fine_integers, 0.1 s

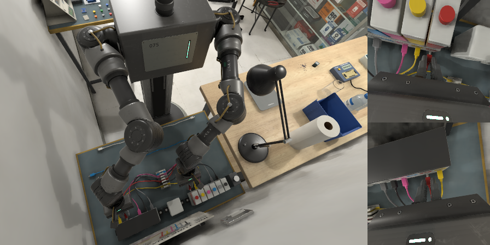R 644 -357 50, 42 2 -91, 7 -100 0, 11. L 623 -39 51, 42 3 -91, 7 -100 0, 11. Base. Camera 645 -186 1020, -33 22 -92, 32 94 11
64414,-35684,4959,-30560,-1061,-6745,1091,62289,-3919,5091,-30530,-1098,-6744,1091,0,0,0

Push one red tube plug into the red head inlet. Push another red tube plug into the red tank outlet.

65446,-35609,4939,-30570,-1041,-6736,0,63388,-3721,5073,-30529,-1120,-6748,0,4,0,2
